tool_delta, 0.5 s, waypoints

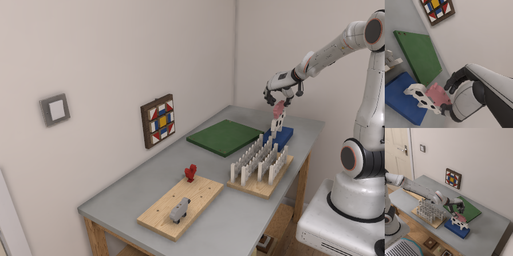R 401 483 1324, 23 85 48, -84 -7 53, 41, tips 21 36 177, 34 97 178, 9 97 178, -14 56 90, -31 55 83. Base. Camera 1453, -2 41 91, 100 4 0

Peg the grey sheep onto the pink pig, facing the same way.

R552514412502499500501t500500500i500500500m500500499r500501502l501500501 B500500500
